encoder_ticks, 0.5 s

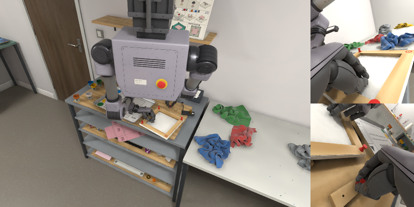R joints 27 -7 48 36 -80 -108, 487 -80 37, 7 9 -99, -20 98 7, 2, tips 15 38 124, 21 55 125, 5 55 125, -11 40 61, -27 38 56. L joints -6 -2 81 65 -83 -78, 282 37 39, -26 -52 -81, -35 83 -43, 0, tips 15 -43 123, 21 -53 126, 5 -51 124, -12 -42 59, -28 -39 53. Torso joints 737. Base. Camera -759 -111 1019, 78 10 -61, 14 -99 2
2358,1965,2598,2454,1141,824,2,15,38,124,21,55,125,5,55,125,-11,40,61,-27,38,56,1979,2020,2964,2791,1100,1159,0,15,-43,123,21,-53,126,5,-51,124,-12,-42,59,-28,-39,53,737,0,0,2048

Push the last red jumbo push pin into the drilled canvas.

2311,1961,2723,2447,1076,873,0,16,48,121,21,49,123,5,49,122,-11,41,57,-27,39,52,1959,2015,3028,2776,1080,1204,0,14,-45,123,21,-51,125,5,-49,125,-12,-42,60,-28,-39,54,737,0,0,2048
